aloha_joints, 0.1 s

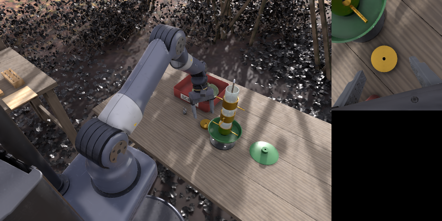R joints 8 73 59 -20 64 -42, 564 -140 67, -28 -27 -92, -71 71 0, 80. Torso joints 552. Base. Camera -187 -341 881, 61 34 -71, 43 -90 -6
[0.142, 1.277, 1.025, -0.348, 1.113, -0.727, 0.73, 0.552, 0.000, 0.000, 0.000]

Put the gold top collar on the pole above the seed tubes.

[0.134, 1.303, 1.012, -0.397, 1.113, -0.744, 0.73, 0.552, 0.000, 0.000, 0.000]
